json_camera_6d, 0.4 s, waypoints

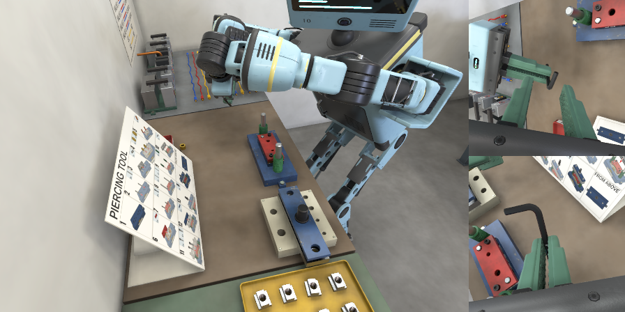R -21 -187 926, -13 99 -7, -97 -11 24, 6. L -15 -198 823, 14 14 98, -5 99 -13, 33. Camera 681, -7 -75 -66
{"right": {"position": [-0.021, -0.187, 0.926], "rotation": [-0.228, -0.095, -0.969, -0.966, -0.106, 0.237], "gripper": 0.006}, "left": {"position": [-0.015, -0.198, 0.823], "rotation": [0.988, 0.032, -0.149, -0.052, 0.990, -0.132], "gripper": 0.033}}

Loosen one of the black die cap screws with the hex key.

{"right": {"position": [0.004, -0.190, 0.909], "rotation": [-0.139, -0.157, -0.978, -0.988, -0.041, 0.147], "gripper": 0.000}, "left": {"position": [-0.015, -0.198, 0.824], "rotation": [0.988, 0.032, -0.149, -0.052, 0.990, -0.133], "gripper": 0.033}}
